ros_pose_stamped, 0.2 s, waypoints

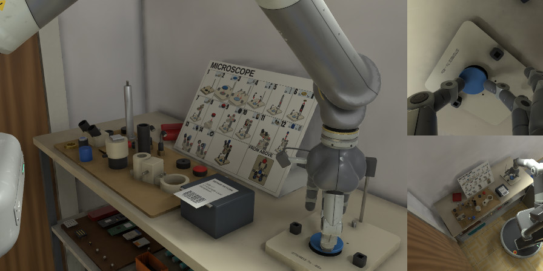R 672 -11 54, 1 2 -100, 56 83 2, 33, tips 0 -31 175, 30 96 176, 0 26 177, -30 96 176. Base. Camera 225 -547 473, 33 88 -34, 94 -35 1
pose: {position: {x: 0.6716, y: -0.0108, z: 0.0538}, orientation: {x: 0.293, y: 0.956, z: 0.011, w: 0.004}}
gripper: {position: 0.0334}
thumb: {thumb_x: 0.0000, thumb_y: -0.0308, thumb_z: 0.1751}
index: {index_x: 0.0303, index_y: 0.0959, index_z: 0.1756}
middle: {middle_x: 0.0000, middle_y: 0.0259, middle_z: 0.1771}
ring: {ring_x: -0.0303, ring_y: 0.0959, ring_z: 0.1756}
base: {forward: 0.0000, left: 0.0000, turn_left: 0.000}

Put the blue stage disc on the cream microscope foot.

pose: {position: {x: 0.6726, y: -0.0078, z: 0.0504}, orientation: {x: 0.293, y: 0.956, z: 0.002, w: -0.006}}
gripper: {position: 0.0185}
thumb: {thumb_x: 0.0000, thumb_y: -0.0023, thumb_z: 0.1637}
index: {index_x: 0.0303, index_y: 0.0955, index_z: 0.1758}
middle: {middle_x: 0.0000, middle_y: -0.0146, middle_z: 0.1566}
ring: {ring_x: -0.0303, ring_y: 0.0955, ring_z: 0.1758}
